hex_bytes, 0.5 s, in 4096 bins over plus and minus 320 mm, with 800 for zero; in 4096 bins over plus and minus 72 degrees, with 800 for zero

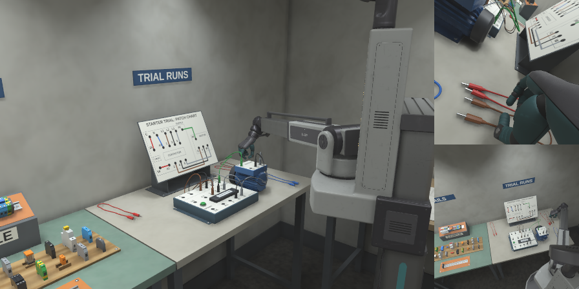R 167 607 1928, 2 100 -2, -84 0 -55, 2, tips 18 33 105, 18 63 105, 6 37 87, -9 31 78, -19 32 71. Base. Camera 667, 0 26 97, 100 1 0

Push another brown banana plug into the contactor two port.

7F17EC9097E88197D5FA1800800800800800800800800800800800800800800800800800800
